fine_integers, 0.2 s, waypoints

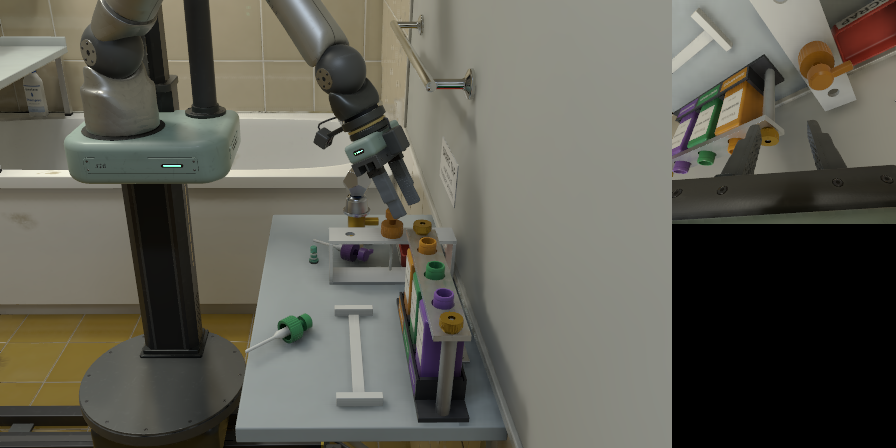R 411 538 164, 24 45 -86, -88 47 -1, 48. Camera 1324 417 572, -90 1 -44, 1 100 0
41063,53753,16400,-13689,22773,3682,4837

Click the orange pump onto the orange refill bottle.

39065,53776,15400,-11739,23490,3176,4837
